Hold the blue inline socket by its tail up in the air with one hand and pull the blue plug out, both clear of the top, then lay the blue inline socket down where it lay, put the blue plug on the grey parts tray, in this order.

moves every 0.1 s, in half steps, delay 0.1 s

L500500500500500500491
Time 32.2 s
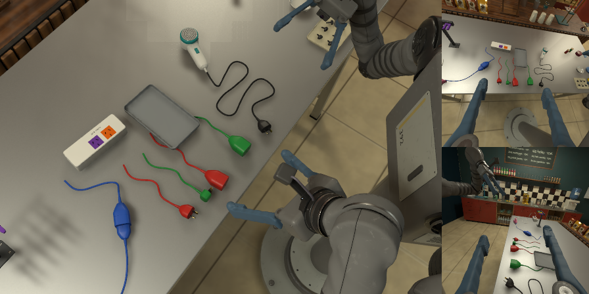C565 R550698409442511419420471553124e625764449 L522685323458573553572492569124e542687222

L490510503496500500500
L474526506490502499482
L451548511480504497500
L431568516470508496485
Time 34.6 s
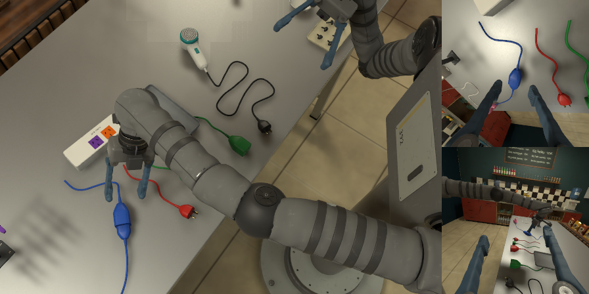C565 R550698409442512419420470553124e625764449 L449754340480588458593531519062e522685311

hold
hold
L498518496500500500492
L494534492
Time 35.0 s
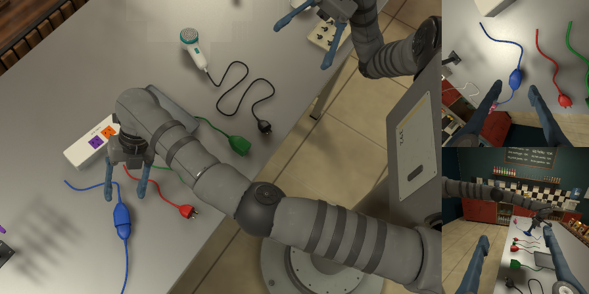C565 R551698409442511419420470553124e625764449 L449755341479588458593531520062e522686311

L489552487502500500500
L485558485
L485556483
L487552483500500502500
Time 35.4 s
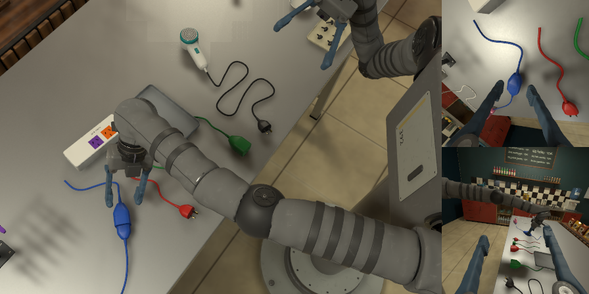C565 R550698409442511419420471553124e625764449 L447764338480589458593531520054e523692312

L489542485
L491536487
L491526491
L494520494
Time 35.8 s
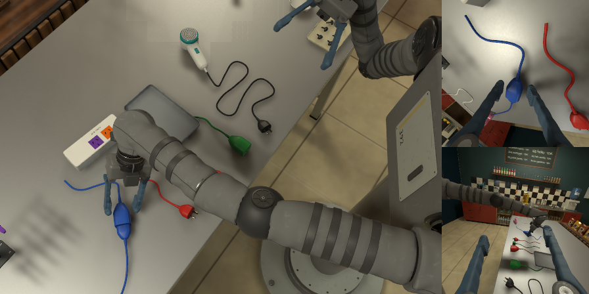C565 R550698409442511419420471553124e625764449 L446770336479588458593531520054e523696312

L496512496
hold
hold
L500502500500500500460
L500502500500500500460
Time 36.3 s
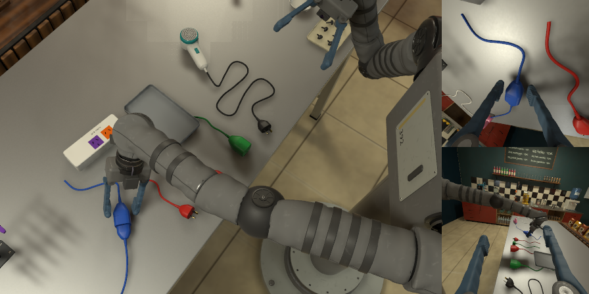C565 R551698409442511419420470553124e625764449 L445771335479588458593531520054e524697313

L500502500500500500460
hold
hold
L500500498500500500460
L500498500
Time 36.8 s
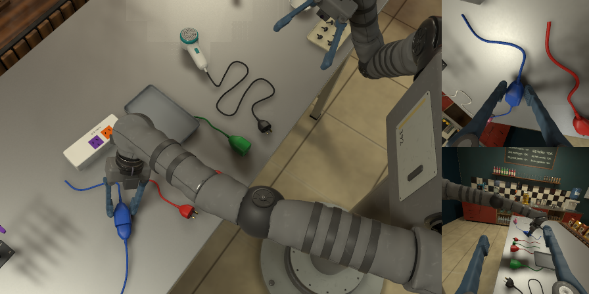C565 R550698409442511419420471553124e625764449 L445772335479588458593532520040e524697313

L502484500
L506464500
L522438503500498500500
L538424504500492500500
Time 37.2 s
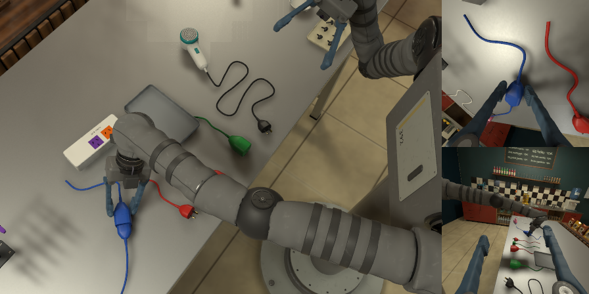C565 R550698409442511419420471553124e625764449 L446769335479588458593532520040e522693309

L550430505500478498500
R500500500500500500492 L550444503500464498500
R498502498502500498500 L546462505502454496500
R494502498504498494484 L540470506502450498500
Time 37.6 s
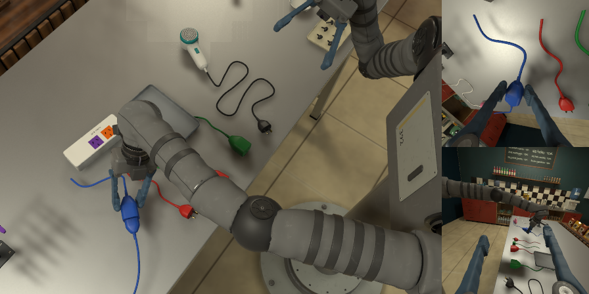C565 R551698409442511419420470553124e625764449 L452759336482588457590532528040e521686305

R492504496507498490500 L539476508502450498500
R488504497509498487485 L539478508500450498500
R486506493513498485500 L539480508500450498500
R483508491515496483492 L541482508500450500500
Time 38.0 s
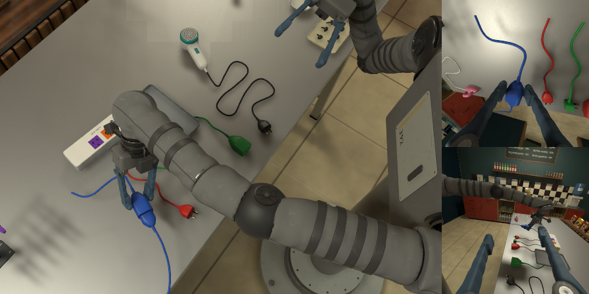C565 R549698408444518419418473550100e623760456 L459754337498589455577530556040e523685313

R481510491517496481500 L541484510502450500500
R479512491517496479492 L543484511502450500500
R479512489519498477500 L543484511502450500500
R479512489519498477492 L545486513502450498500
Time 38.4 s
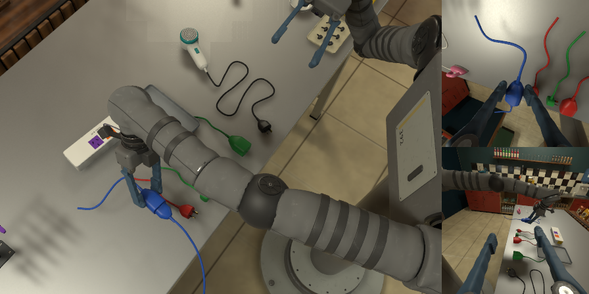C565 R546700407449531420414478546084e618752466 L466751339510590457559530576040e523684315

R479514487519498479500 L545488513502450498500
R477516487519498479492 L545488515502450498500
R475518485519498479500 L545488515502450500500
R475518485519498479494e454438539 L545488517502450500500
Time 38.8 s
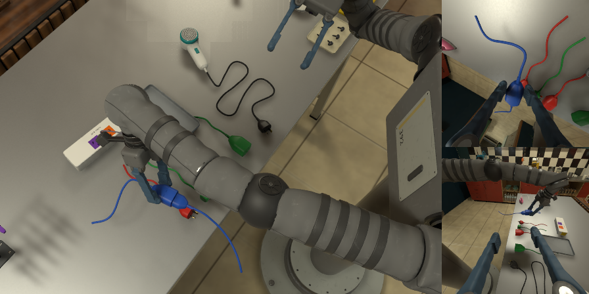C565 R542702405455546423411484543068e612741475 L473749341522590462535529589040e523682313

R475520485519498479500 L545488517502450500500
R475522484521500481500 L545490519502450500500
R473528484521502481500 L545490521502450500500
R471530480521502481500 L545492521502450500500
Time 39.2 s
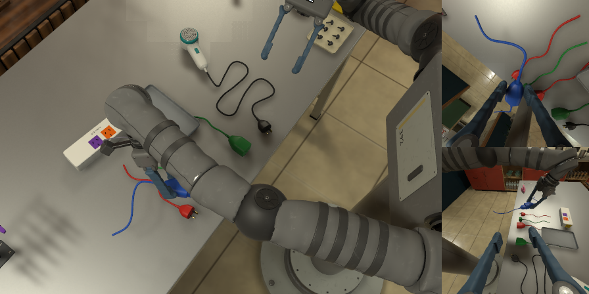C565 R539705402461558428409490540062e606733479 L479747344530590470512528595040e521682308

R469536478521504481500 L546492523502450500500
R466540476521506483500 L544494523502450500500
R466546472521510483500 L542494525502450500500
R464552468521512487500 L542494527502450500500
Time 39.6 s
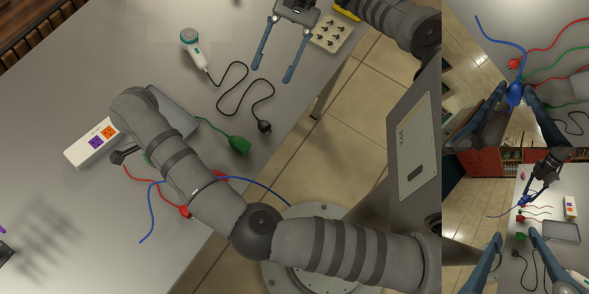C565 R534711399468570436409495541062e597725481 L487746348537591480484527595040e519684299

R464558464519514489500 L542494529502450500500e495528454
R466560464516516493500 L540494532502450500500
R468560466512518497500e464518472 L540494534502450500500
R472556468508518500500 L538496534502450500500
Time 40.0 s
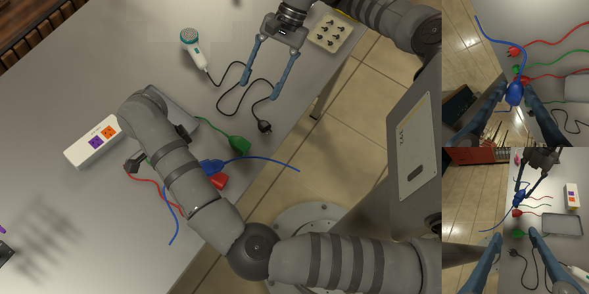C565 R528720393469579447412497547062e588722478 L493745353540591492458526587040e519689292

R476552471504518502500 L536498534502452502500
R480546473502516502500 L536498536502454502500
R485540479502514504500 L537498540500458500500
R487536481500512504500 L535498542500462500500
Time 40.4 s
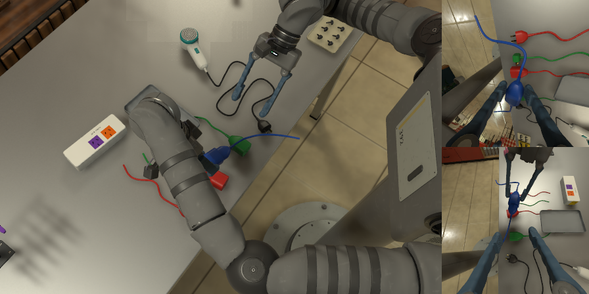C565 R523730388463581454417495556062e584727474 L500745359539592505434524571040e519698286

R489530485500512504500 L533498544500472500500
R491524487498510504500 L529498542502482500500
L520498531
hold
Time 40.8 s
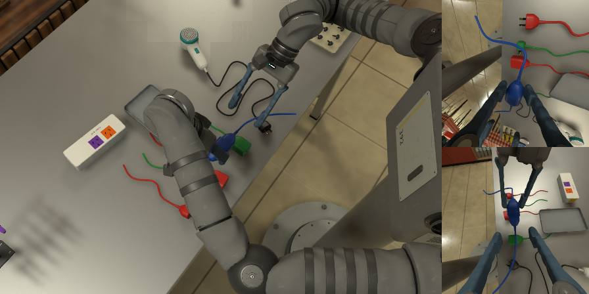C565 R521735385459580456421493561062e585730472 L505744366538592511423524559040e520703288

L504500506
R500502500
hold
hold
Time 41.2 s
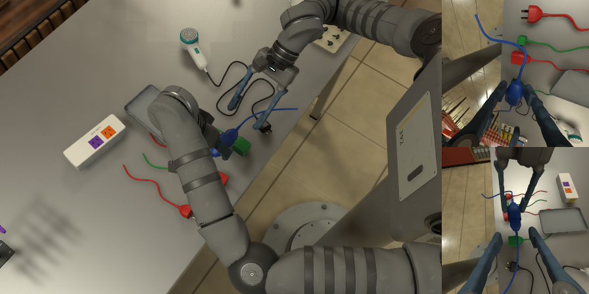C565 R521735385458579456422493562062e585731472 L506745367538592512423524559040e520703288

R492516493500502500500
R483532483500504500500
R476546475500504500500
R474548474500504500500
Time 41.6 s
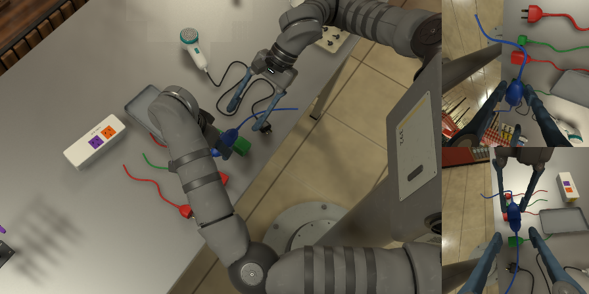C565 R520738383458580457422493563062e585733470 L506745367538592512423524559040e520703288

R477544477e496530474
R479538479
R483530483
R487522489e498504494
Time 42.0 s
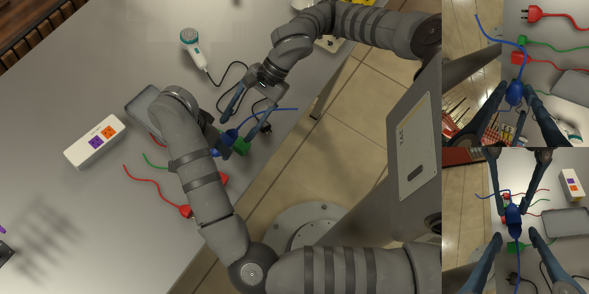C565 R516745379457580457423493564062e584737466 L506745367538592512423524559040e520703288

hold
hold
hold
R500500498500500500460
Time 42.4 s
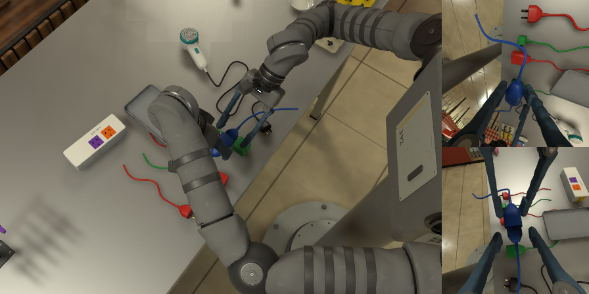C565 R515747378457580457423493564062e584737466 L506745367538592512423524559040e520703288

R500500498500500500460
R500500500500500500460
hold
R500500500500500500460
R500500500500500500464
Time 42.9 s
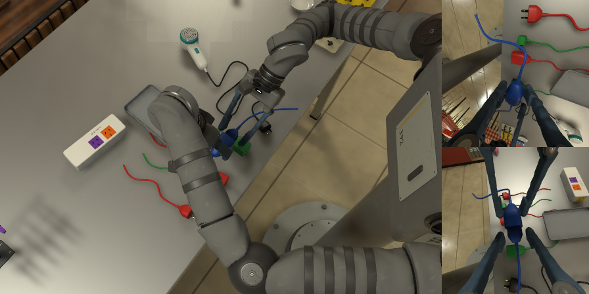C565 R515747378457580457423493564033e584737466 L506745367538592512423524559040e520703288

hold
R502500502
R504500506
R511500511
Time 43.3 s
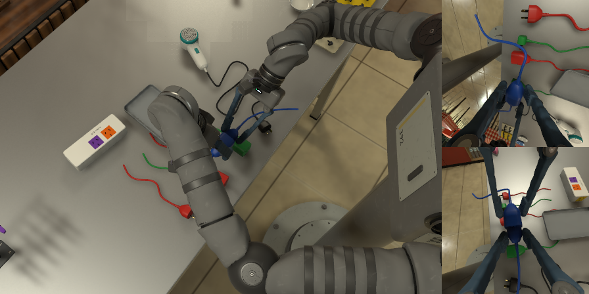C565 R515747378457580457423493564032e584737466 L506745367538592512423524559040e520703288

R515500517
R519502523
R524504531
R530504536
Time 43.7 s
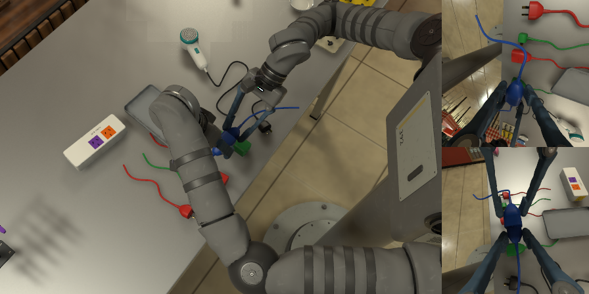C565 R516747380457579457423493564032e587737468 L508745368539591512423524560040e520704288

R533504540
R528502532
R520502527
R513502517
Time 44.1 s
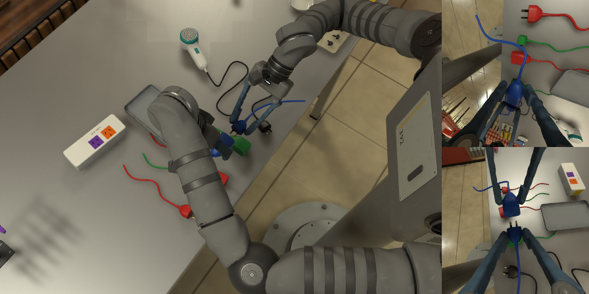C565 R521748386457580457423493564032e594735473 L506744367538592512423524559040e520703288

hold
R502500502
hold
hold
R488500505 L489500483500504500500
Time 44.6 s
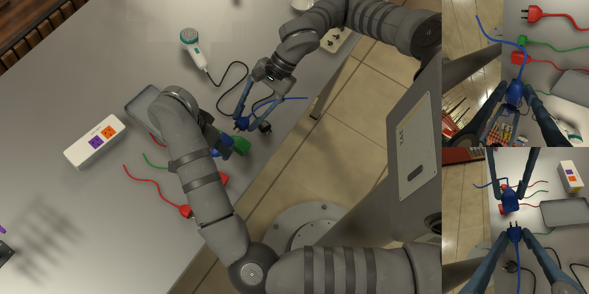C565 R522748388457580457423493564032e595735474 L506745367538592512423524559040e520703288

R473500510500502500500 L476500463498512500500
R453500515500504500500 L463500450498524500500
R439500518500506498500 L459500448498534498500
R423500523498510498500 L459500452500544498500
